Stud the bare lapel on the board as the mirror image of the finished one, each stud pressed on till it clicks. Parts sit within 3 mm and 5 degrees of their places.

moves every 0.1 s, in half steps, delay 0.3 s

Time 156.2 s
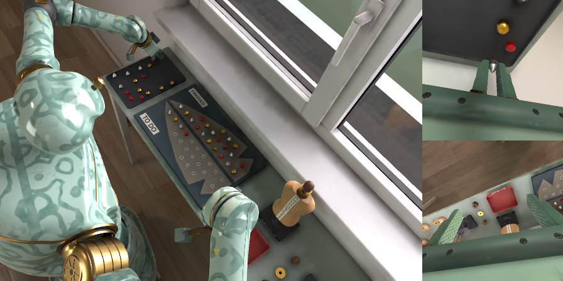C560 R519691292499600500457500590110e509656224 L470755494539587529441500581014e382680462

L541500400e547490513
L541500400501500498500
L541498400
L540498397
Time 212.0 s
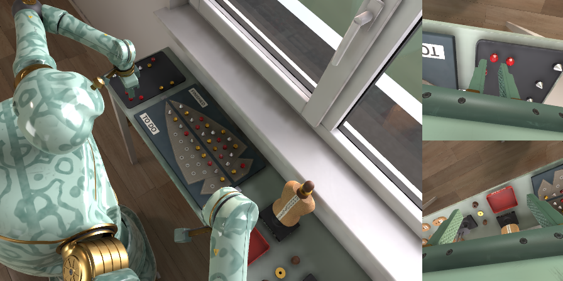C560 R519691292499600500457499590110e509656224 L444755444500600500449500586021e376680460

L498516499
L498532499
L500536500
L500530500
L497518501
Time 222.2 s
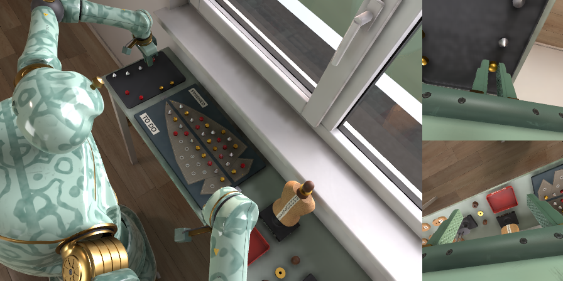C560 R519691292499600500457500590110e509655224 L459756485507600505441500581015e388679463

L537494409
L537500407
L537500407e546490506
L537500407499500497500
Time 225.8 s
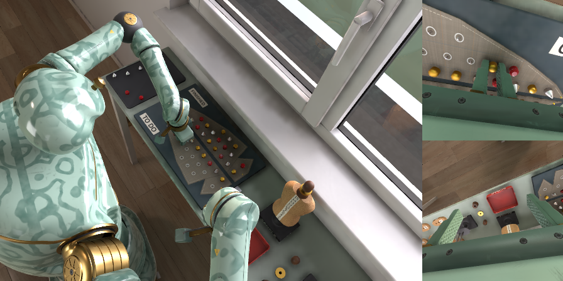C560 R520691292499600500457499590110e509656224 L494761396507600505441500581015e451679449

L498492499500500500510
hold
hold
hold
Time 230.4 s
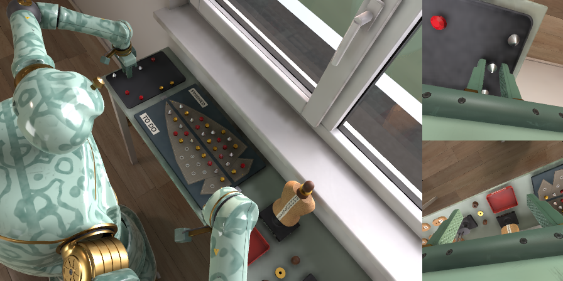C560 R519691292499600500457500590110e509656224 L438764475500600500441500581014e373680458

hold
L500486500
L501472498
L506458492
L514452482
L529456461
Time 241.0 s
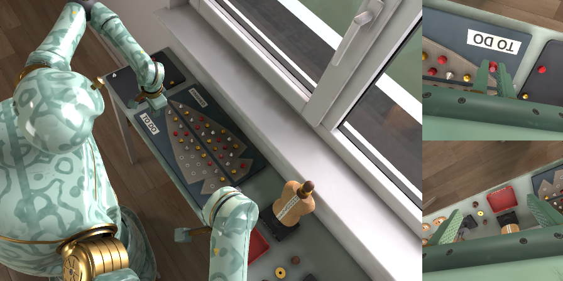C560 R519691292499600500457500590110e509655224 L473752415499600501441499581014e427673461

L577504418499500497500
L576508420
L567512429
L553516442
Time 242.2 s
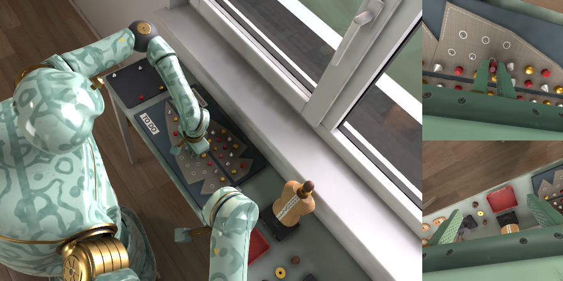C560 R519691292499600500457500590110e509656224 L504756381500600500441500581014e464676437

L500518500
L500518500
L500518500
L497524501
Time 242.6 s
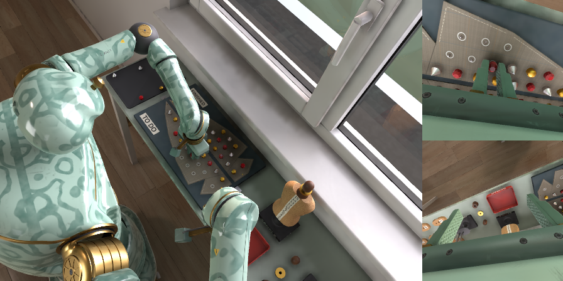C560 R519691292499600500457499590110e509656224 L504759381500600500441500581014e464679437

L497530501
L497530501
L497526501
L497512501
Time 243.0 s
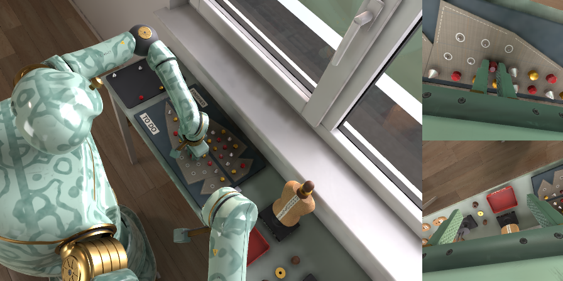C560 R519691292499600500457500590110e509655224 L504761381501600500441500581015e464680437

L497496501
L498492499
hold
hold
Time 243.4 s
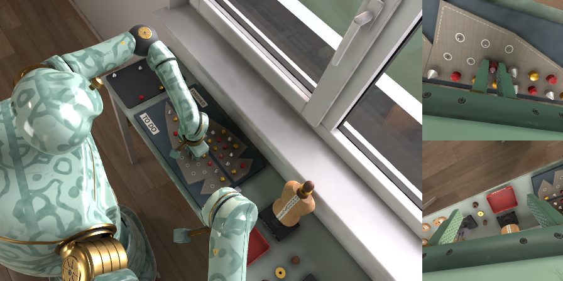C560 R519691292499600500457499590110e509656224 L504761381500600500441500581014e464679437

hold
L498492499500502500510
hold
hold
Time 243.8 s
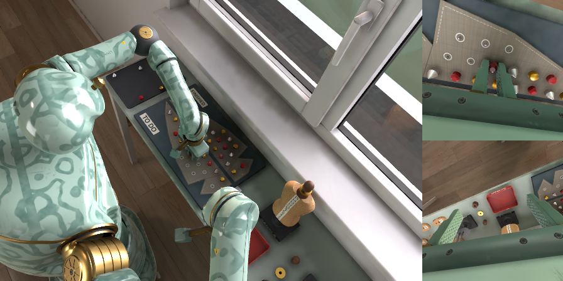C560 R519691292499600500457499590110e509656224 L504761381500600500441500581014e464679437

hold
L499500502
L500492500
L497482501
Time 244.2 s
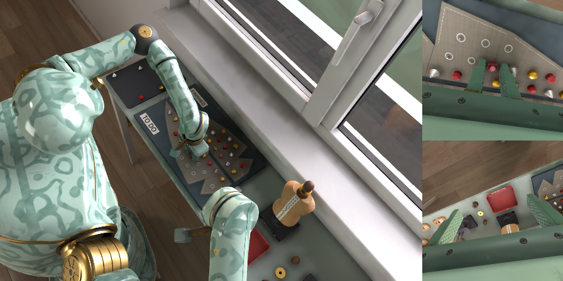C560 R519691292499600500457500590110e509655224 L504759381500600500442500581024e464679437

L495474506
L487468516
L470470536
L452478556
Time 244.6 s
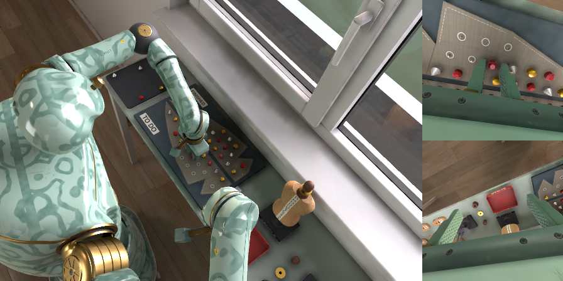C560 R519691292499600500457500590110e509656224 L504758381500600500442500581024e464677437

L442488571
L437496578
L435500581
L435500581
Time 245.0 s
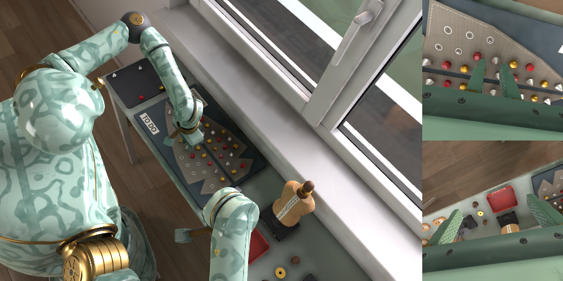C560 R519691292499600500457499590110e509656224 L498752389501600500442500581024e457673445

L435500581
L433502580501500503500
L433502580
L434500583
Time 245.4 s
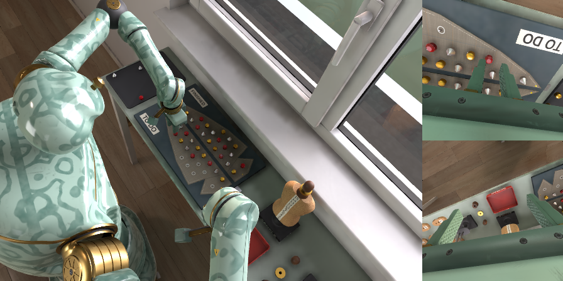C560 R519691292499600500457499590110e509656224 L483751409501600500442501581024e432673460

L434502583
L433508580
L437512578
L442514571
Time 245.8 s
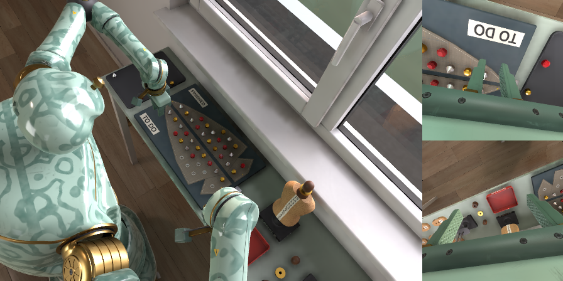C560 R519691292499600500457499590110e509656224 L469751426501600500442501581024e407675465

L456512554
L471510534501500503500
L486506518
hold
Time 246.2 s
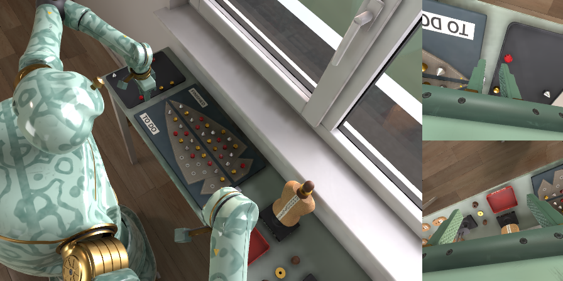C560 R519691292499600500457499590110e509656224 L456754443501600500442501581024e388678463

hold
hold
L498516499
L498532499
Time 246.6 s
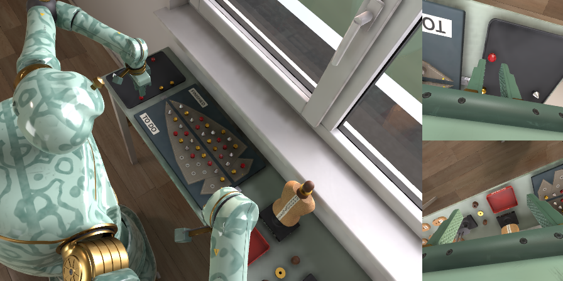C560 R519691292499600500457500590110e509656224 L454755446500600500442500581024e386679463

L498534499
L498528499
L500518500
L500510500
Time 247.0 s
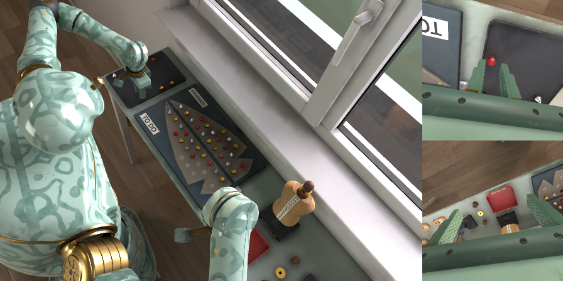C560 R519691292499600500457500590110e509656224 L454761446500600500442500581024e388680463

hold
hold
L498498499500500500475
hold
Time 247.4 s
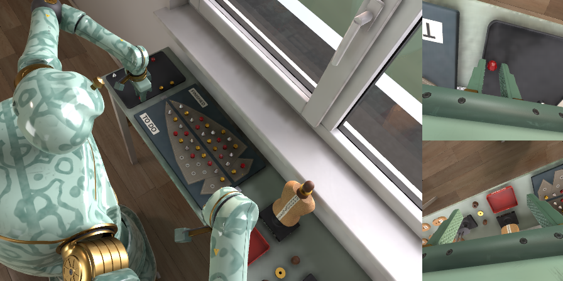C560 R519691292499600500457500590110e509656224 L454763446500600500442500581024e389680464

hold
L500500500
hold
hold
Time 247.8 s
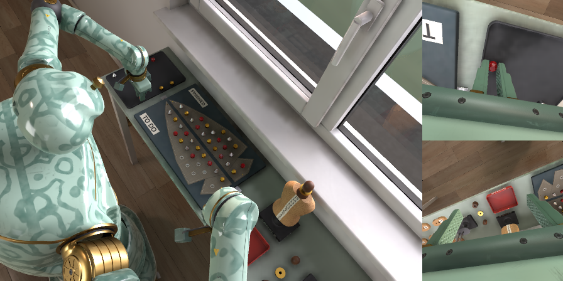C560 R519691292499600500457500590110e509656224 L454763446500600500442500581014e389680464

hold
L500486500
L501474498
L505460491
L514452482
L531458462
L548470442e566480512
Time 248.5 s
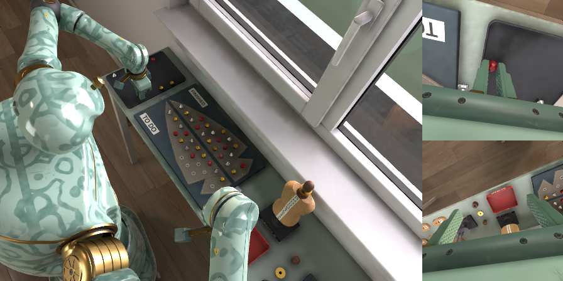C560 R519691292499600500457500590110e509656224 L454760445500600500442500581014e388679463

L559484427
L565494419
L567498415499500497500
L567498415
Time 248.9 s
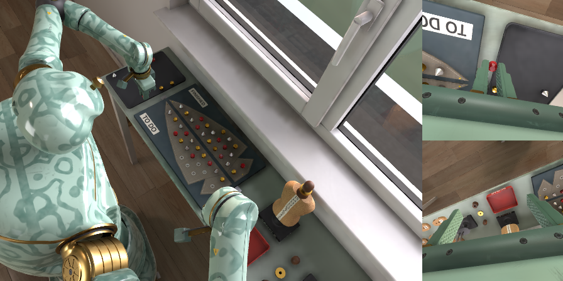C560 R519691292499600500457500590110e509656224 L462752436499600501442499581014e401676465

L567500415
L567500415
L567498415
L567498415
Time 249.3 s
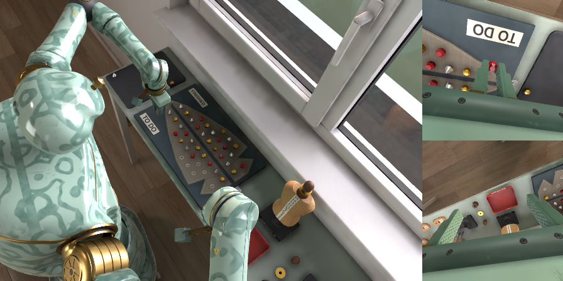C560 R519691292499600500457500590110e509656224 L476751417499600501442499581014e427674462

L567500415
L567500415
L569504416
L566506417
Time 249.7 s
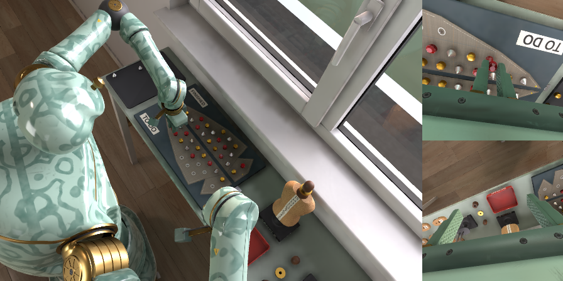C560 R519691292499600500457500590110e509656224 L490751399499600501442499581014e449673451

L559510427
L547514441
L529514466
L514510487
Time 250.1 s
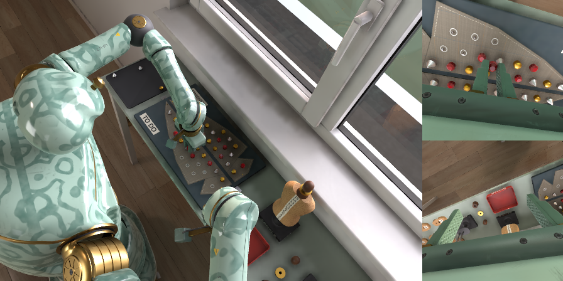C560 R519691292499600500457500590110e509656224 L504752381499600500442499581014e466675435

hold
L500500500
hold
hold
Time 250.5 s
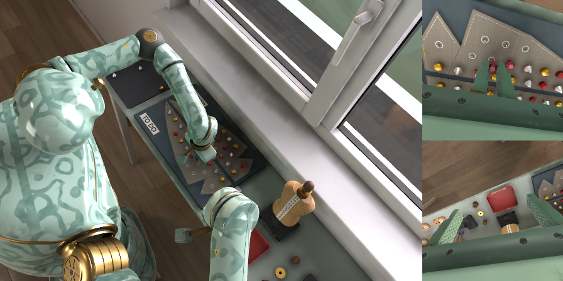C560 R519691292499600500457500590110e509656224 L509755374500600500442500581014e469677430

L498510499
L498520499
L498520499
L500516500
L498514499
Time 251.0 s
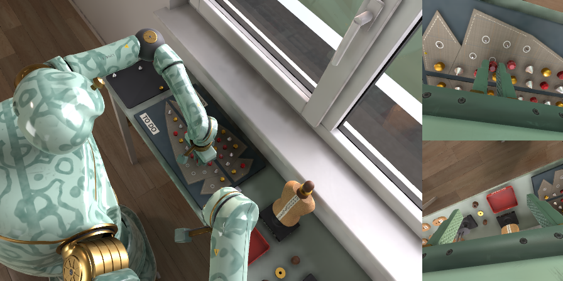C560 R519691292499600500457500590110e509656224 L509757374500600500442500581014e469678430

L498514499
L498518499
L497522501
L497524501
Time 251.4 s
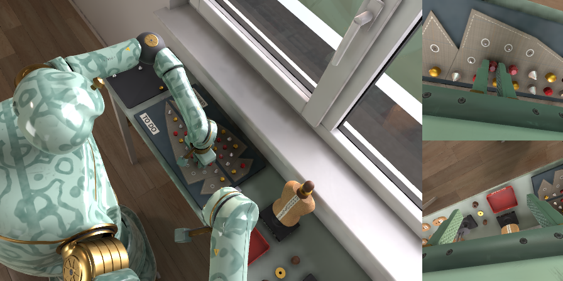C560 R519691292499600500457500590110e509656224 L509759374500600500442500581014e470680430

L497526501
L497528501
L497528501
L497526501
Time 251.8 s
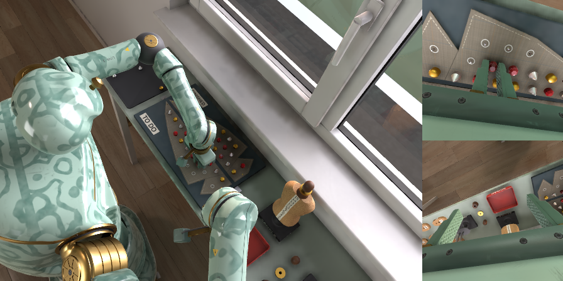C560 R519691292499600500457500590110e509656224 L509760374500600500442500581015e470681430

L497522501
L498508499
L498492499
L498488499
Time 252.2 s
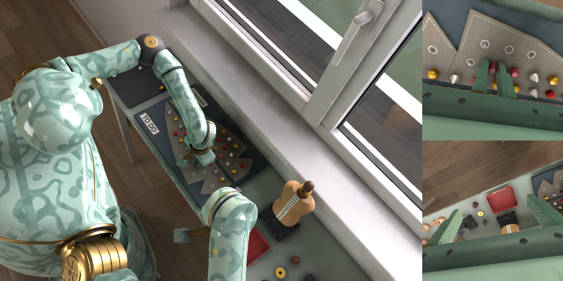C560 R519691292499600500457500590110e509656224 L509761374501600499442501581014e469681430

hold
hold
hold
L500488500500498500510
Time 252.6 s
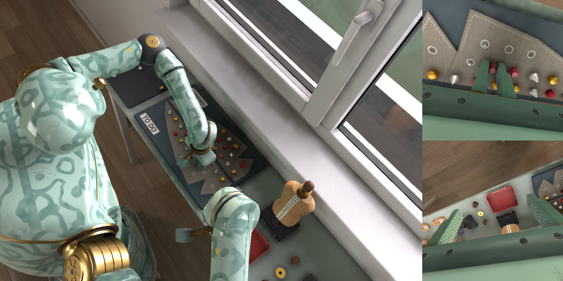C560 R520691292499600500457499590110e509656224 L509761374500600500442500581014e470681430

hold
hold
hold
L497502501
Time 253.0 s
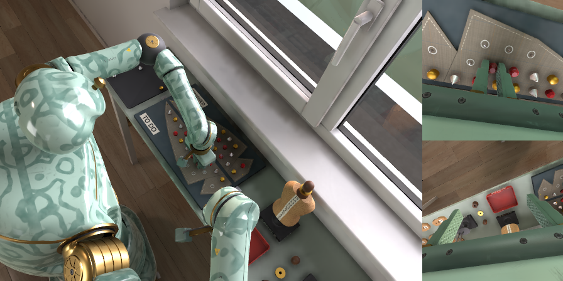C560 R520691292499600500457500590110e509656224 L509761374500600500442500581022e470681430

L498492499
L497482501
L494474508
L490468519
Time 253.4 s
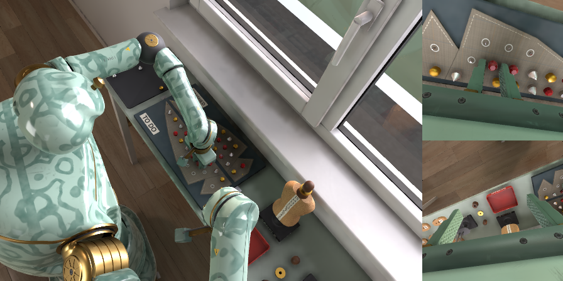C560 R519691292499600500457500590110e509656224 L509759374500600500441500581024e470680430

L475470543
L462478568
L451490585
L446496594
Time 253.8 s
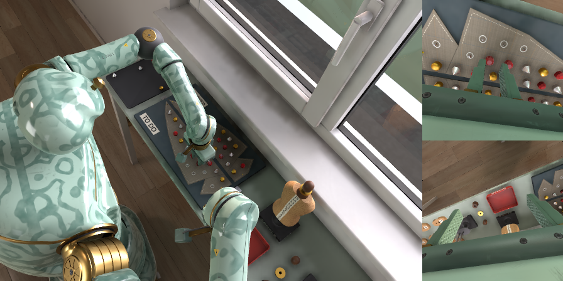C560 R519691292499600500457499590110e509656224 L508753377500600500441500581024e466675435

L445500597
L445500597
L443500596
L445500597
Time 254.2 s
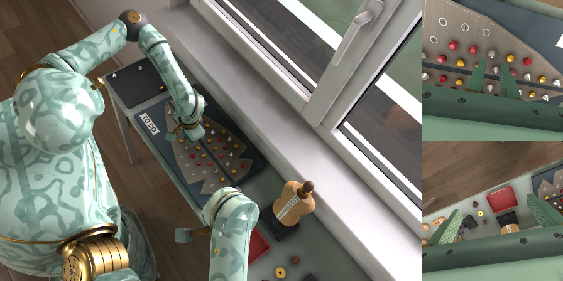C560 R519691292499600500457499590110e509656224 L497751396500600500441501581024e450673450

L445500597
L445500597
L443500596
L443500596
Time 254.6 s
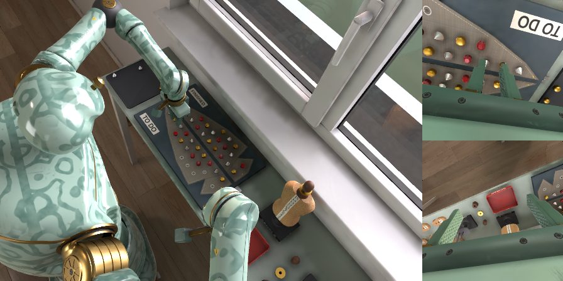C560 R519691292499600500457499590110e509656224 L487751414500600499441501581024e434674459

L445500597501500503500
L446500596
L446500596
L446500596
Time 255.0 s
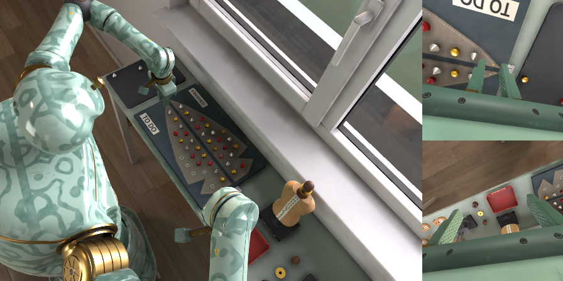C560 R519691292499600500457499590110e509656224 L474751439501600500441501581024e406676465

L446504596
L444508595
L446512591
L451514585
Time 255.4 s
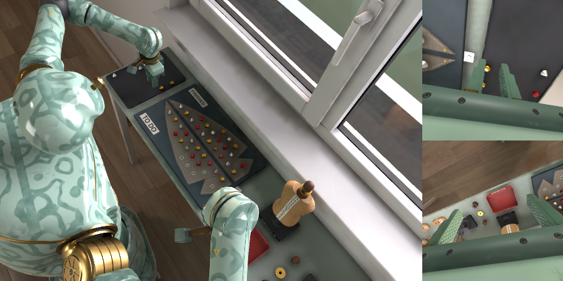C560 R519691292499600500457499590110e509656224 L462751460500600500442501581024e390678464

L464514565
L477510540
L491504518
hold
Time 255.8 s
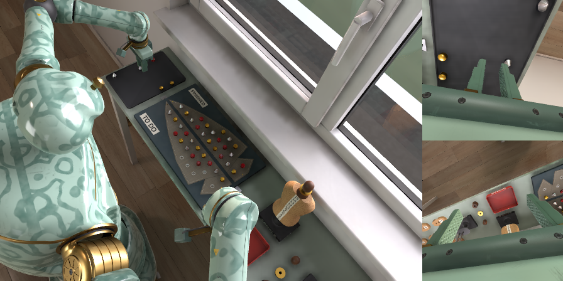C560 R519691292499600500457499590110e509656224 L452754479500600500441500581024e383679462

L500500500499500502500
hold
L500500500500500500500
L498502499
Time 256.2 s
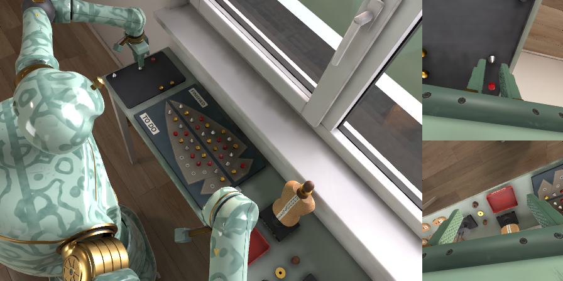C560 R519691292499600500457499590110e509656224 L450755483500600500441500581024e383679462

L498516499
L500530500
L500534500
L498528499
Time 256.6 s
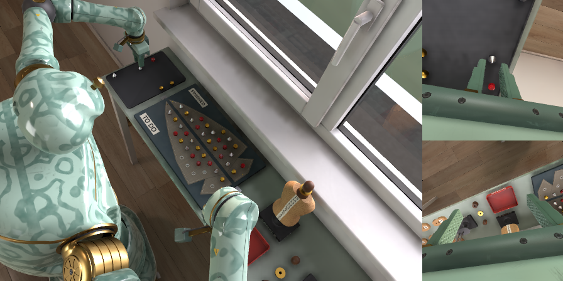C560 R519691292499600500457500590110e509656224 L450756483500600500441500581024e383680462

L500518500
L500510500
hold
hold
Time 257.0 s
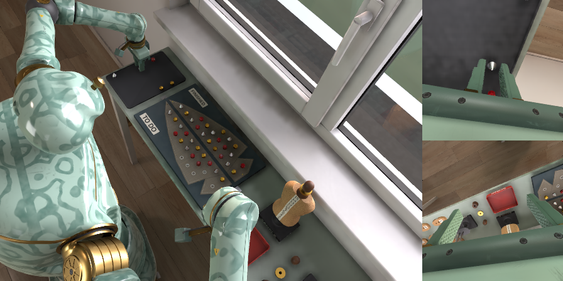C560 R519691292499600500457500590110e509656224 L450763483500600500441500581024e385681463

L501498498500500500476
hold
hold
hold
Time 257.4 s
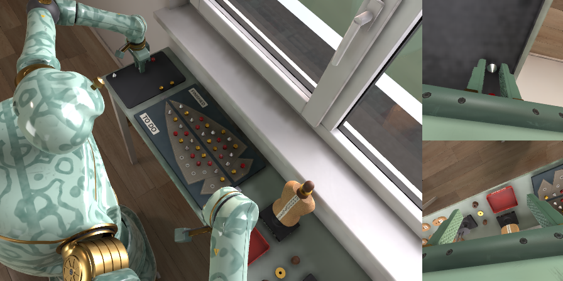C560 R519691292499600500457500590110e509656224 L450764483500600500441500581024e386681463

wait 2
L498486499
L498472499
L504458493
L509452482
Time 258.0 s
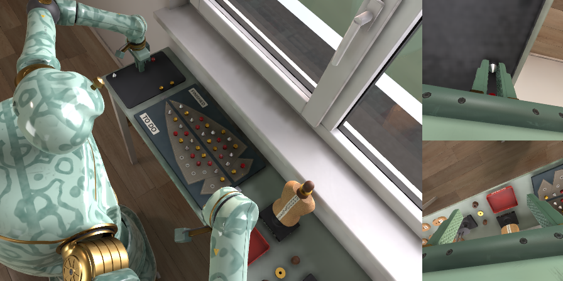C560 R519691292499600500457500590110e509656224 L450764483500600500441500581015e386681463

L523456460
L535468437500500500500
L546482420e529488509
L550494413500500500500
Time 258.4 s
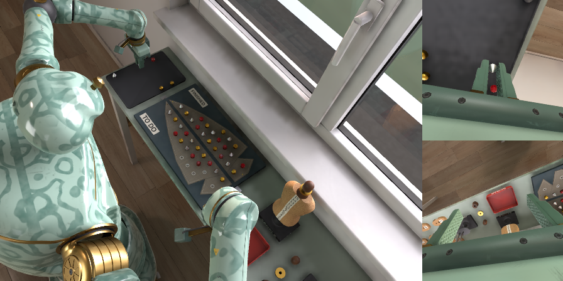C560 R519691292499600500457500590110e509656224 L451756481500600500441500581015e384680462

L553498412
L552502410
L552500410
L552498410
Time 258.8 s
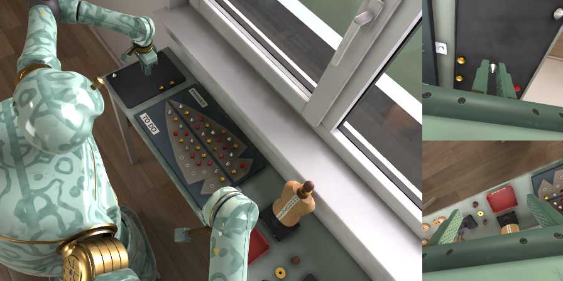C560 R519691292499600500457500590110e509655224 L461751462500600501441499581015e393677464

L552498410e580488499
L552500410501500498500e584488494
L552498410e587490489
L551498411e591494482
